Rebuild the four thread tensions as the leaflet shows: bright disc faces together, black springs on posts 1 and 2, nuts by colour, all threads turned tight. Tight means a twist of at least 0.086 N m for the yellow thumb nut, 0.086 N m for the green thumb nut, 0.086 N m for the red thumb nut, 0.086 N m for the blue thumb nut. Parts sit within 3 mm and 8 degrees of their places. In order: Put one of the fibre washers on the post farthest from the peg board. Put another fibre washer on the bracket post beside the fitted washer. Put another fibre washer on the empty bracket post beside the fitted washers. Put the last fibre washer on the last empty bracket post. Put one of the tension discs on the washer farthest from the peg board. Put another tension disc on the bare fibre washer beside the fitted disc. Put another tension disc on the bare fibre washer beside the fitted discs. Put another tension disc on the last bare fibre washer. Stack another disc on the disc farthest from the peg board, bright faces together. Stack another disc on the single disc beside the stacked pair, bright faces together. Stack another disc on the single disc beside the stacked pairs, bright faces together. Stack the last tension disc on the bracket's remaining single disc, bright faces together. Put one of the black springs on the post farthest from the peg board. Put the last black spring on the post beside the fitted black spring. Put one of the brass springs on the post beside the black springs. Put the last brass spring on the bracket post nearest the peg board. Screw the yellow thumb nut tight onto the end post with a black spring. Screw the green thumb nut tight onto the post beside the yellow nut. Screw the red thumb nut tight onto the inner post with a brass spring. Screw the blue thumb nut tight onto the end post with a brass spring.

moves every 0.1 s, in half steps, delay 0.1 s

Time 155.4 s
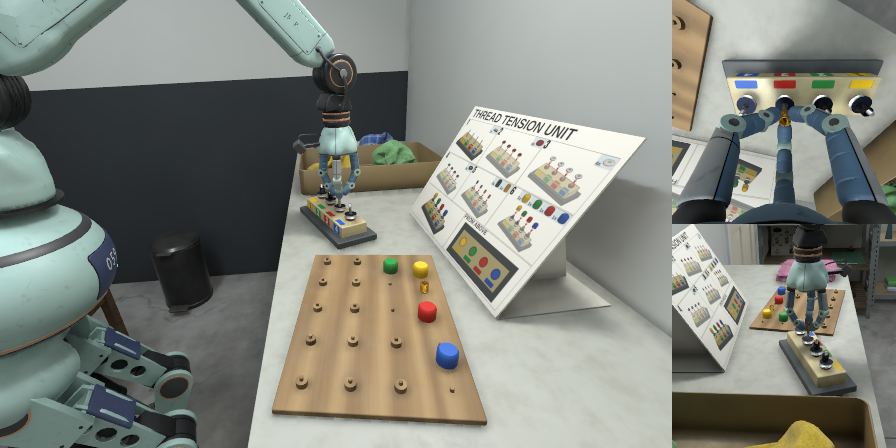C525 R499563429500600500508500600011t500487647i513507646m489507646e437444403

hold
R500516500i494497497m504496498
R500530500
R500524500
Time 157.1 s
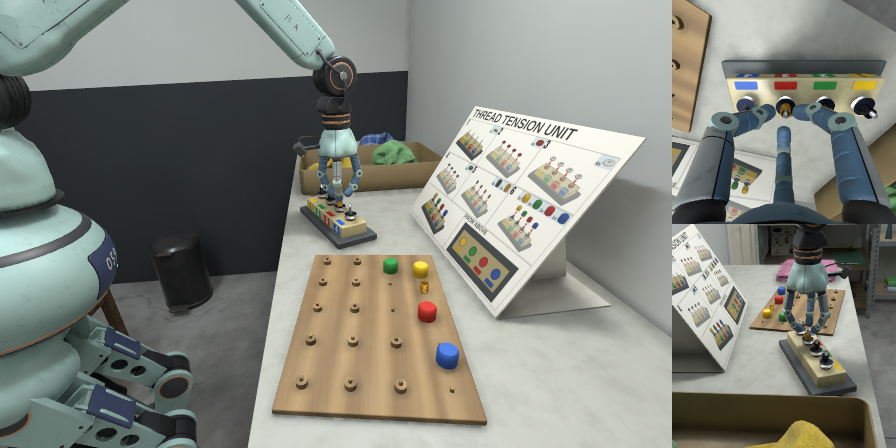C525 R499562429500600500508500600024t500480647i517510646m483510647e437444403

R535486430499506502500
R545500410500506500500
R554508395500506500500
R555514390500506500500
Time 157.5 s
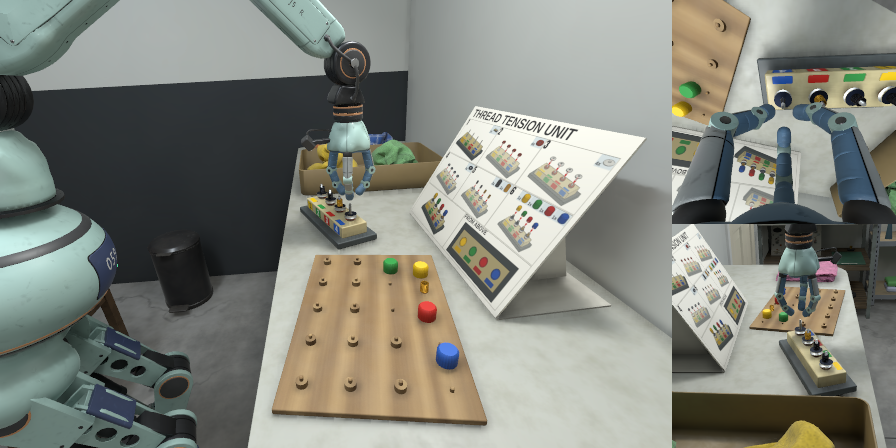C525 R507559414500600500512500599025t500480647i517510646m482510647e439443396

R555518390500506500500
R555522390498506499500
R556524391498506499500
R555528390498506499500
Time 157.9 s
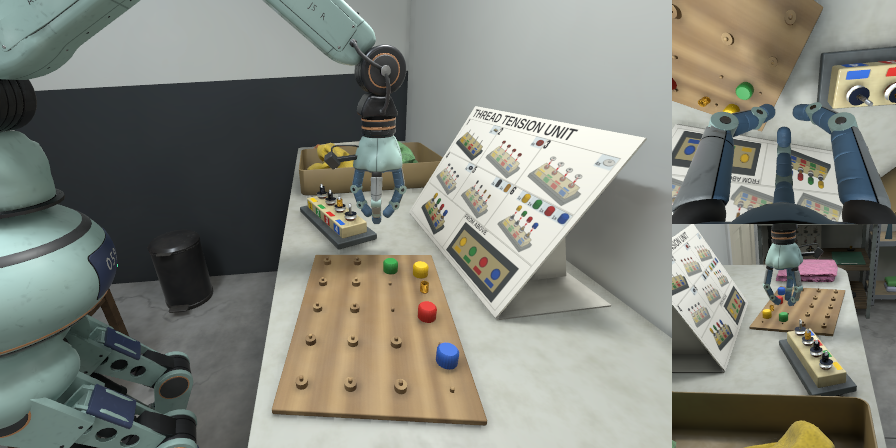C525 R519562390500600500516500599025t500480647i517510646m482510647e447451384

R554530392
R547532407501504498500
R539534423500506500500
R525532452498506499500
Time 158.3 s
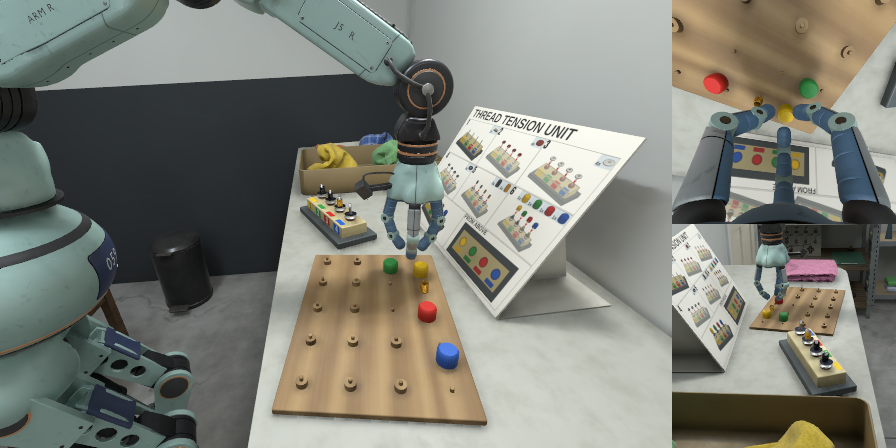C525 R530569367500600500520500598025t500480647i517510646m482510647e454464372

R511526479
R503516495
hold
R500502500
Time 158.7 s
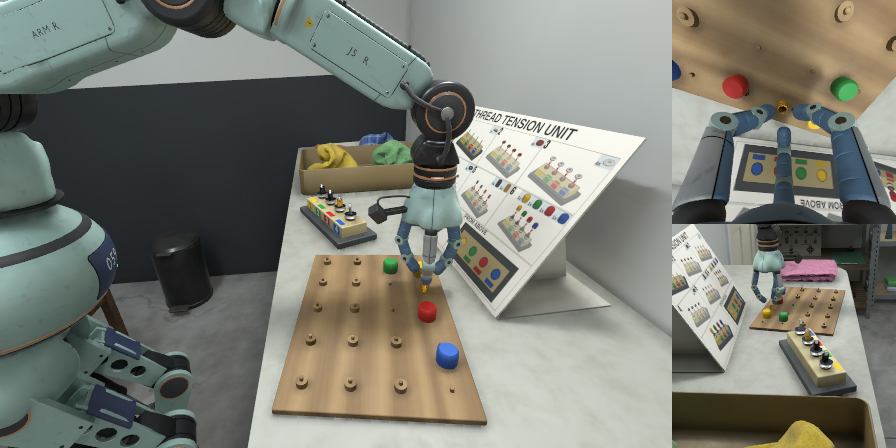C525 R534575361500600500522500597025t500480647i517510646m482510647e457472369

hold
hold
hold
hold
R500508500
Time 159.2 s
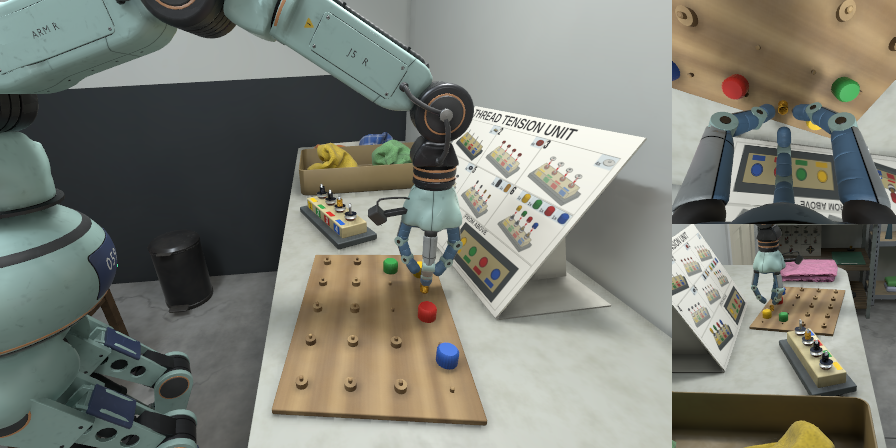C525 R534575360500600500522500597025t500480647i517510646m482510647e457472369

R499518497
R499524497
R500526500
R500520500
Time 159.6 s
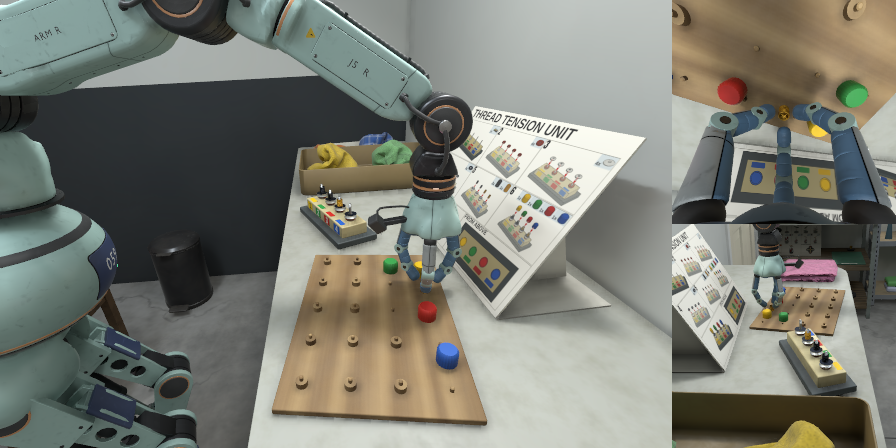C525 R534579360500600500522500597025t500480647i517510646m482510647e457474368

R500510500
hold
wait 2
Rt500506500i496498500m505497500
hold
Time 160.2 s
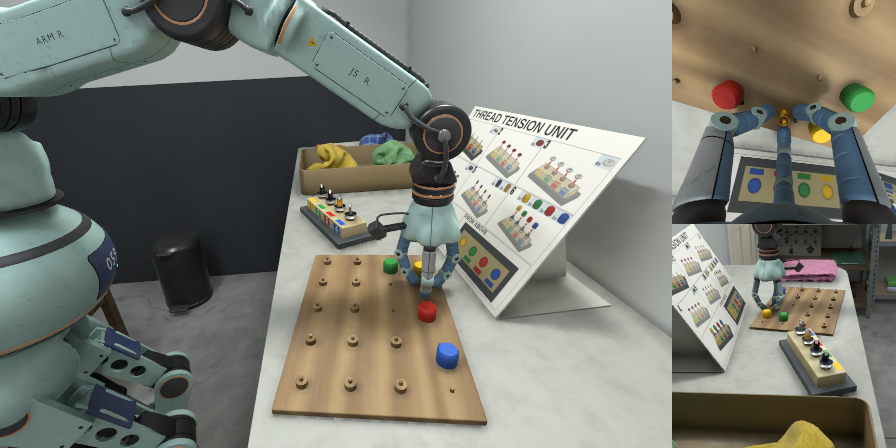C525 R534581360500600500522500597025t500480647i517510646m482510647e458476368

Rt500506499i496497500
Rt500506499i496497500m505497499
Rt500506500i496497500m505497500
Rt500499500i499500500m503498500
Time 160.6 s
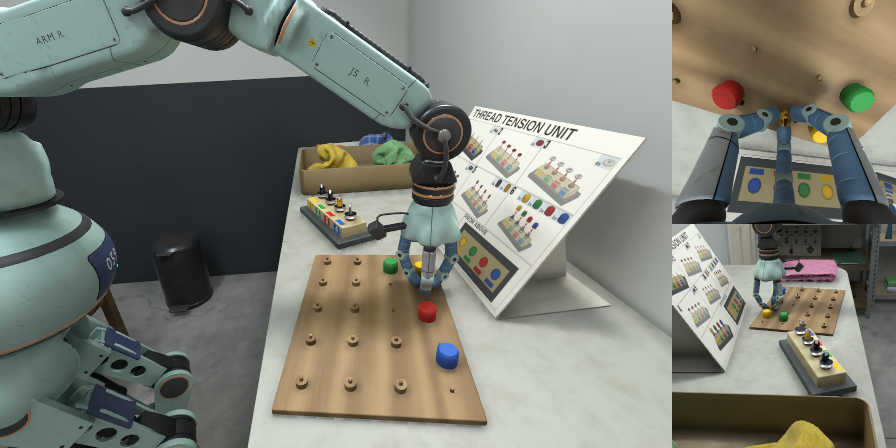C525 R534581360500600500522500597013t500487647i513508647m487507647e458476368

Rt500502498i495497497m505497497
R500502500t500504497i494496496m506496496
R500494500i494497497m505497497
R500482500m505498497
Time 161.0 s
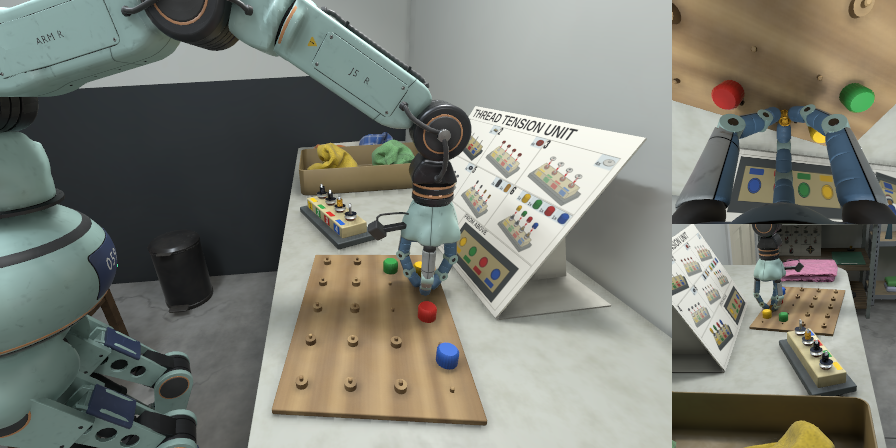C525 R534581360500600500522500597011t500487646i512507646m489506647e458476368

R496470507i495498498
R489464521
R478460546500496500500
R465458570500494500500
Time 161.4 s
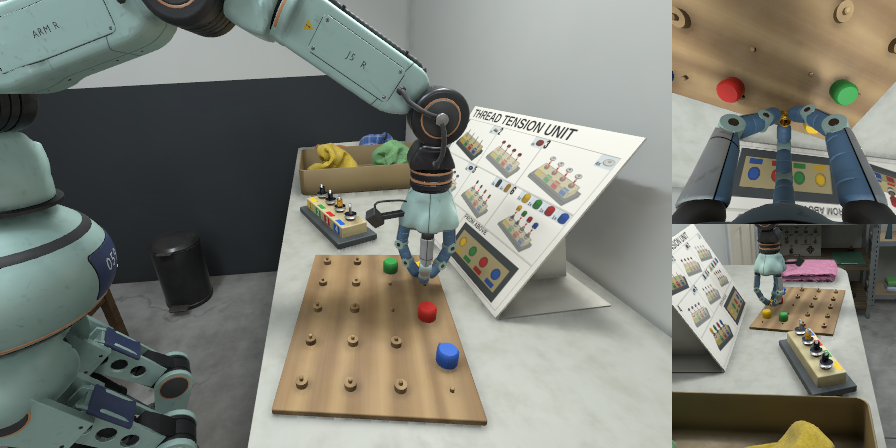C525 R533575362500600500522500597011t500487646i512507647m489507646e456470370

R455458590500494500500
R450458598499494502500
R447460604501494503500
R447464606502494501500
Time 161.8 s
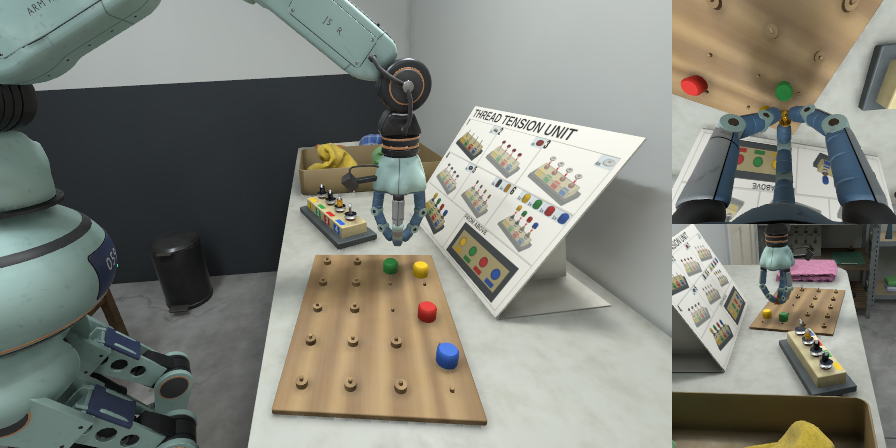C525 R522565384501600499517501599011t500488646i512507647m489507646e448452383

R447468606502494501500
R447470604501494503500
R452478595499494502500
R460490579500494500500
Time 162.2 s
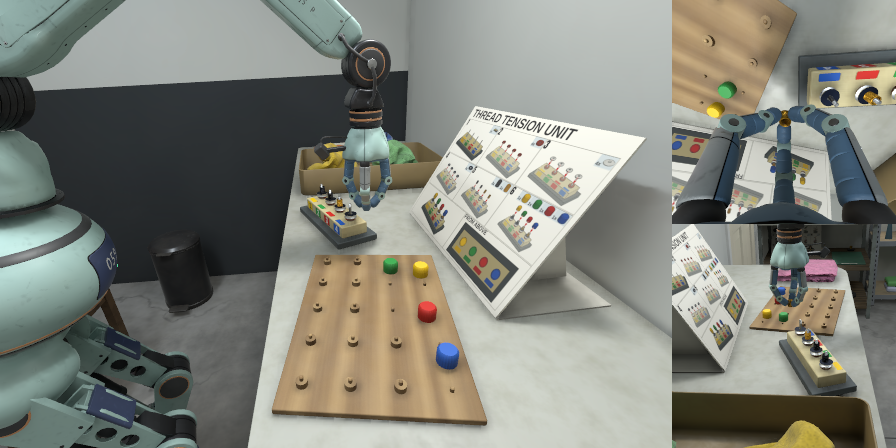C525 R510558407500600499513501599011t500488646i512507647m489507646e440443393

R472502556502494501500
R487512528
R495514511502498501500
R498510503
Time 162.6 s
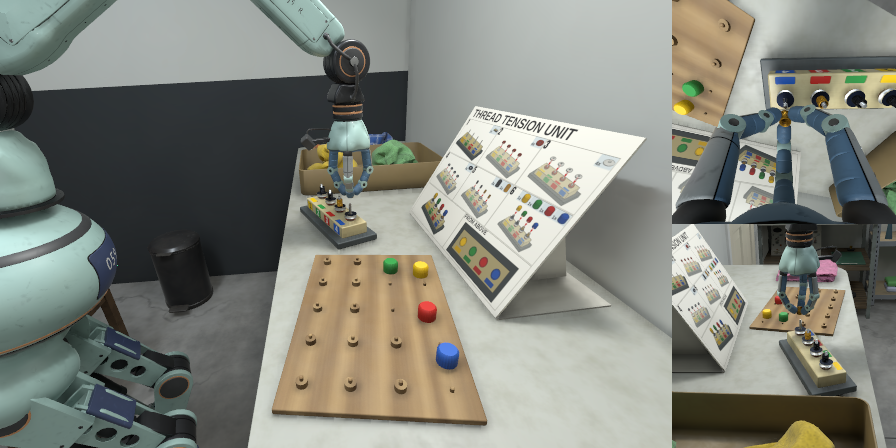C525 R505558417500600500509500600011t500488646i512507647m489507646e438443397

hold
hold
hold
R500502500
hold
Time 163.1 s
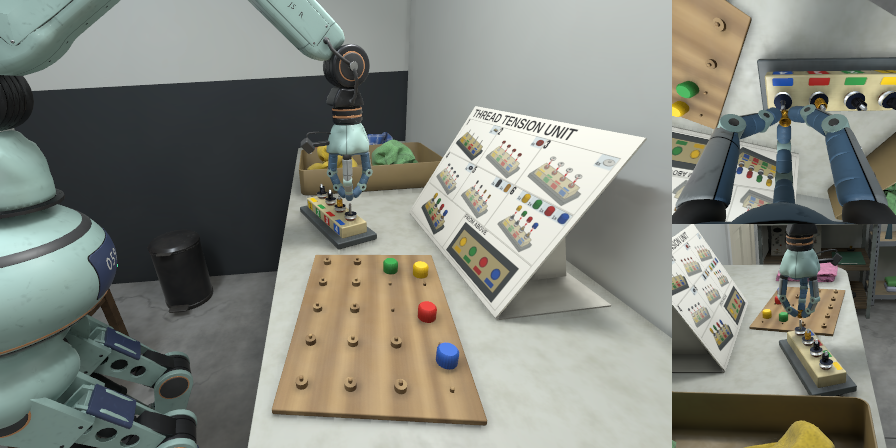C525 R505560417500600500509500600011t500488646i512507647m489507646e439443397

Ri494497497
hold
hold
R500500496
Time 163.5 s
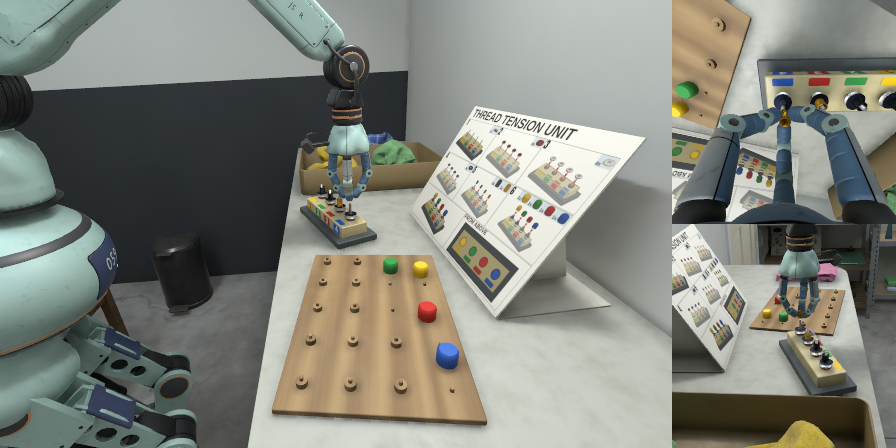C525 R505560417500600500509500600010t500488646i512507646m489507646e439443397

R500500493
hold
R501502498
R500506500
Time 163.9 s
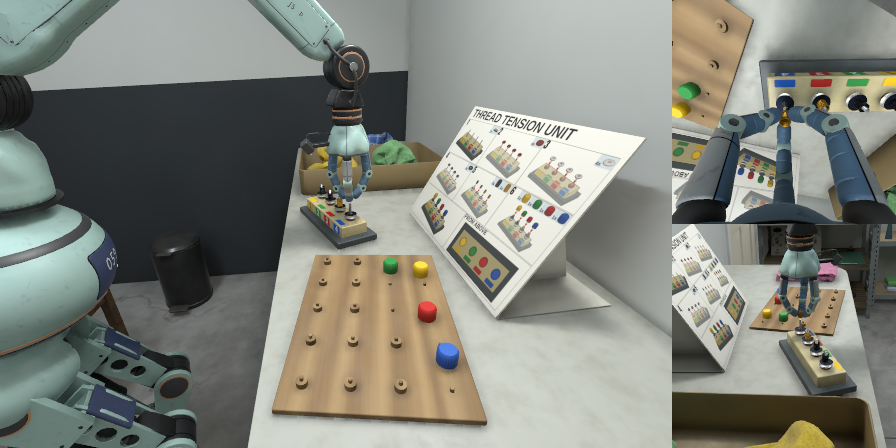C525 R505560416500600500509500600010t500488646i512507646m488507646e439443397

R500508500
R502510501
R502510501
R502506501
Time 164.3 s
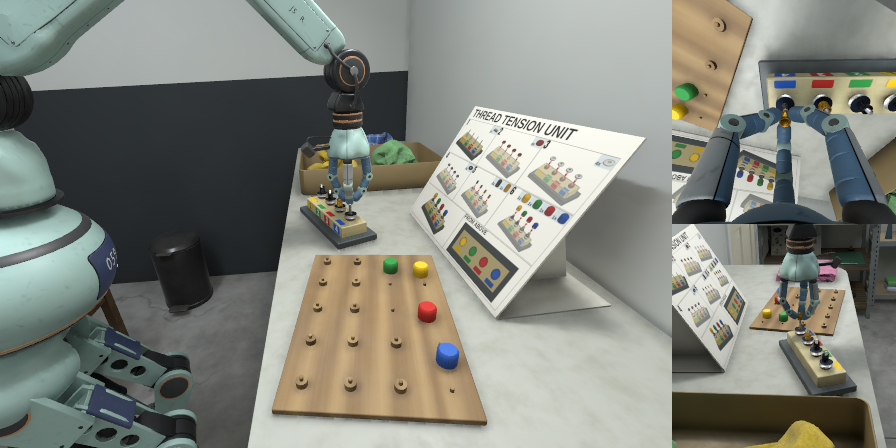C525 R505562416500600500509500600010t500488646i512507646m488507646e439444397

hold
R500500500
hold
R500504500
R500516500
R498528499
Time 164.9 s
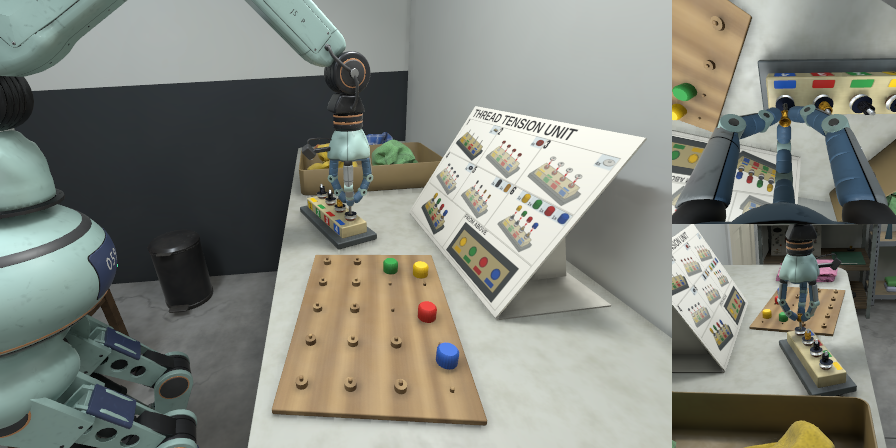C525 R505563416500600500509500600010t500488646i512507646m488507646e440446397

R498526499
R500514500
hold
hold
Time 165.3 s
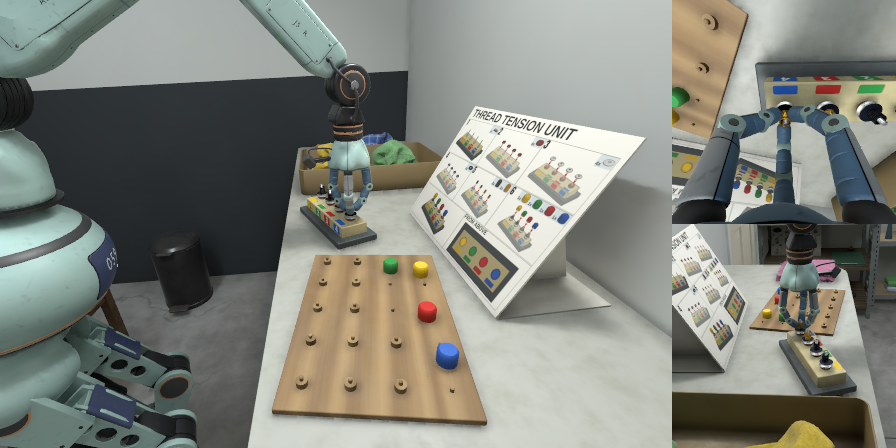C525 R505567416500600500509500600010t500488646i512507646m488507646e442447398

hold
Rt500502499i497498498m502499499
Rt500499500i499500500m501500500
Rt500498500i502501500m498501500
R500498500t500496500i504502500m496502500
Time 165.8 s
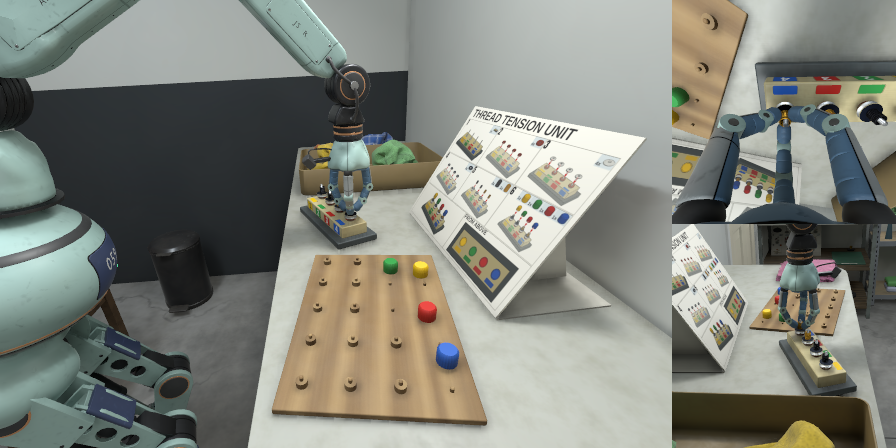C525 R505567416500600500509500600011t500487646i513507646m488507647e442447398

R500486500t500489500i509505500m491505500
R501472498t500488500i510506500m490506500
R504462493500502500500i507504500
R512460481500508500500t500496500
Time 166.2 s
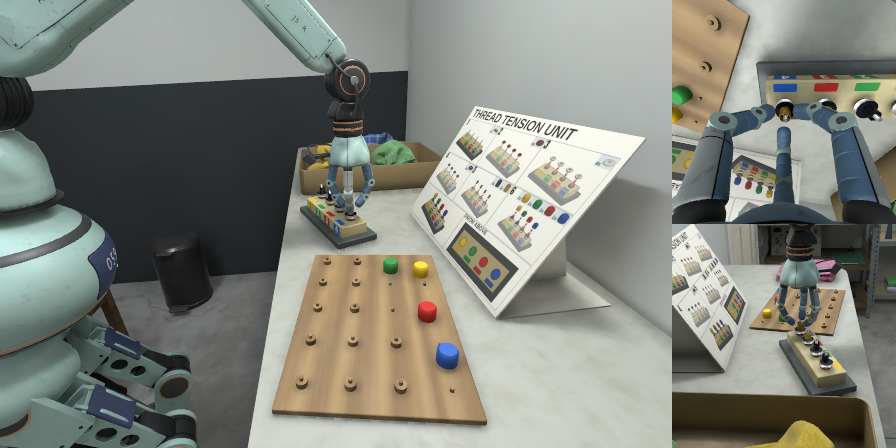C525 R505564416500600500509500600029t500477646i520511647m481511647e440446397

R530474455500514500500i501501500
R549494429499516502500
R562512409499518502500
R568522399500518500500
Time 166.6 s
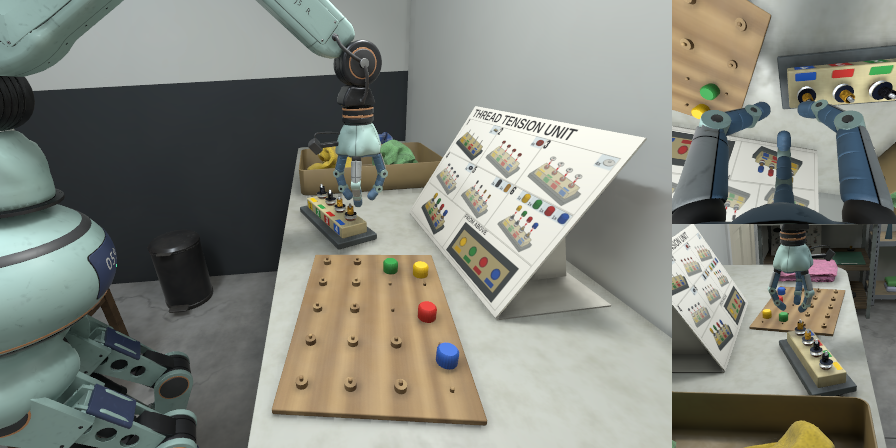C525 R511559407500600500518500598038t500474646i523513647m477513647e442446392

R570530395500518500500
R572536396498518499500
R565540408499520497500
R552542424499518497500
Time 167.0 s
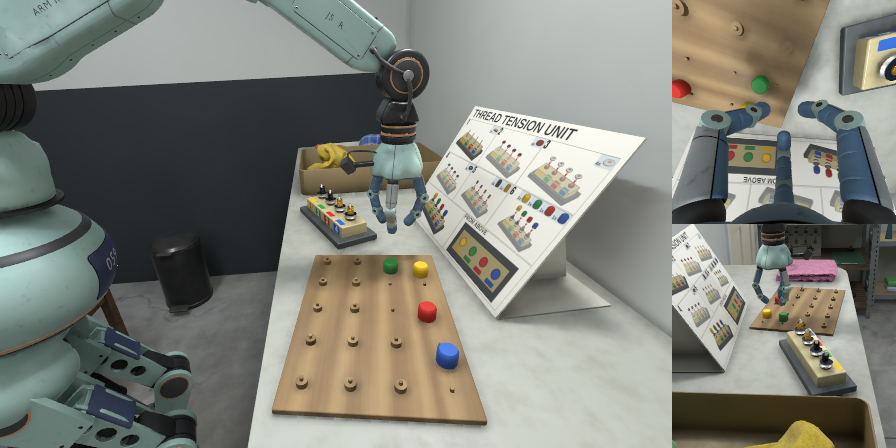C525 R527565384499600500531500595038t500474646i523513647m477514647e452459381

R533538452499514497500
R514532478498510499500
R504518493498506499500
R503508499
